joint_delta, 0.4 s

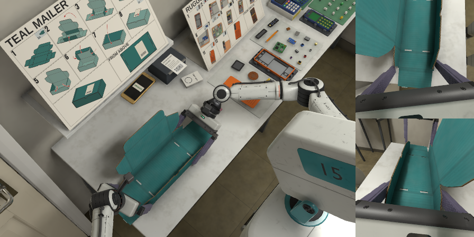R joints 57 41 -73 83 119 -52 -73, 496 -43 837, 0 82 -57, 100 0 0, 125. L joints 100 52 -119 96 110 -52 -44, 497 211 849, 8 -36 -93, -97 -22 0, 128. Torso joints 346. Base. Camera 134 371 2100, 32 -35 -88, -73 -68 0

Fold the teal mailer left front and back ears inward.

R499498500496501497495496 L469480537457539449348461 B500500500
